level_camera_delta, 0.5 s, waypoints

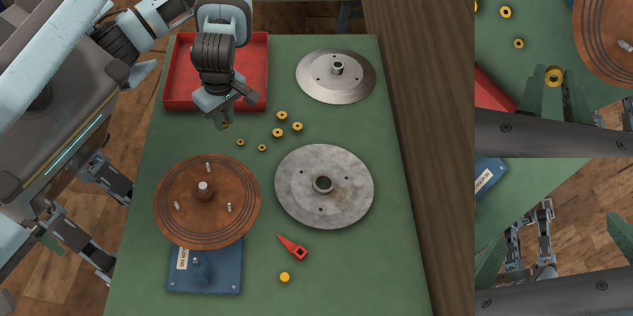R -329 527 144, 0 100 0, -49 0 -87, 110. L -72 694 558, 0 100 -1, -75 -1 -66, 19. Base. Camera 882, -5 84 55, 100 6 0

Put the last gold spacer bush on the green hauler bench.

R500500500500500500500 L556569600502467500481
